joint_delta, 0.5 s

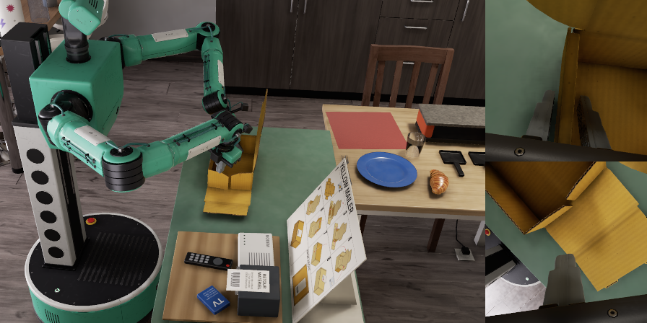R joints 104 47 -103 103 114 -78 -5, 556 -189 138, -13 26 -96, 83 -50 -25, 0. L joints 93 35 -108 115 54 -70 87, 597 109 28, 50 -3 -87, -5 -100 0, 26. Torso joints 539. Base. Camera 731 -1631 1208, -6 81 -58, 99 10 4

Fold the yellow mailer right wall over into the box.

R478582500495569549587500 L490500492499470506512500 B500500500
